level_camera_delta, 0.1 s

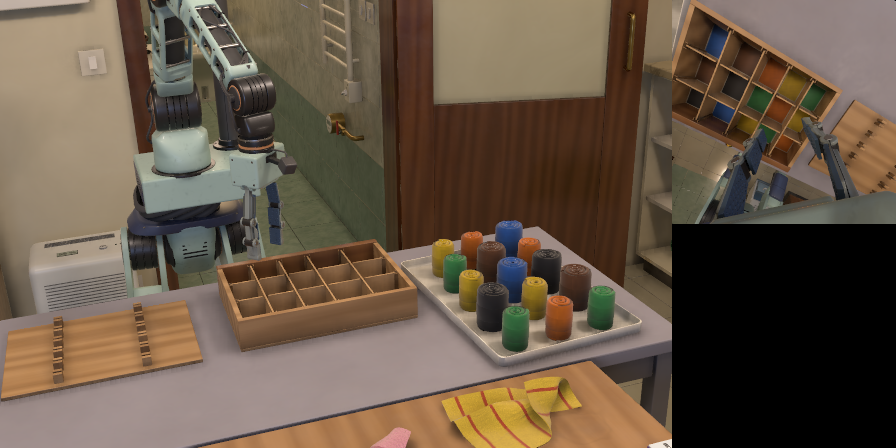R -166 644 1468, 0 100 0, -48 0 -88, 64. Base. Camera 801, -2 39 92, 100 5 0

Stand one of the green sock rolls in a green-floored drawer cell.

R500500500 B501515499
